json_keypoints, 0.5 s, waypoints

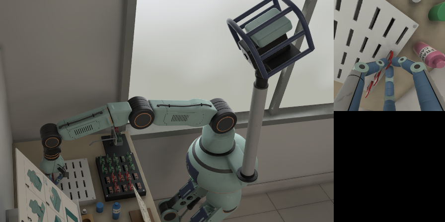R 683 29 62, 0 0 -100, 100 0 0, 8, tips 0 -11 147, 11 7 147, -10 6 147. Base. Camera 751 1260 1383, -31 -74 -60, -95 30 12
{"arm": {"points": [682.2, 29.0, 181.5, 668.7, 29.1, 61.5, 696.7, 29.0, 61.6], "thumb": [0.0, -11.1, 146.8], "index": [11.4, 6.6, 146.6], "middle": [-10.0, 6.2, 147.1]}, "base": [0.0, 0.0, 0.000]}

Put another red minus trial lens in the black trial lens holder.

{"arm": {"points": [682.1, 29.1, 200.3, 672.7, 29.1, 80.3, 692.7, 29.0, 80.3], "thumb": [0.0, -5.7, 144.8], "index": [2.6, 1.4, 144.3], "middle": [-1.9, 0.8, 143.5]}, "base": [-0.2, -0.2, 0.000]}
